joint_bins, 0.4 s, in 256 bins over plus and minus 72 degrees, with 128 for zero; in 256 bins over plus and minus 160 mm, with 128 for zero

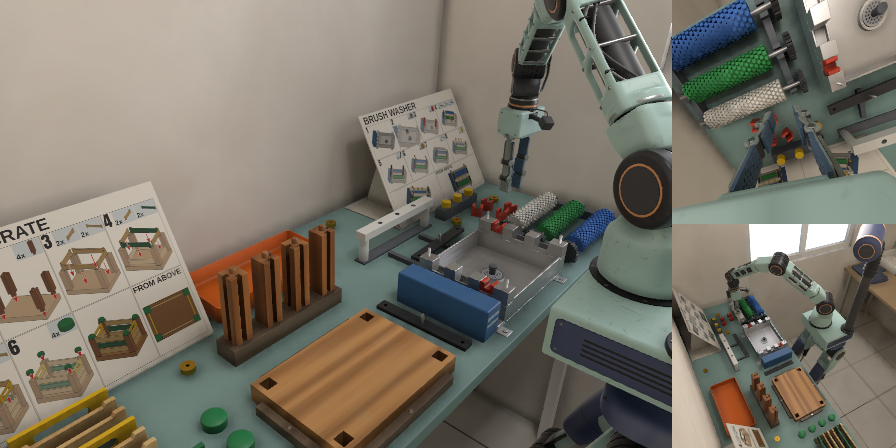R joints 30 45 -22 85 19 55 -50, 432 -398 135, -1 0 -100, 14 99 0, 34. Torso joints 386. Base. Camera -110 820 654, 61 -66 -45, -73 -68 0

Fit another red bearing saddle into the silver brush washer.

143 158 129 80 132 146 137 62 128 128 128 128
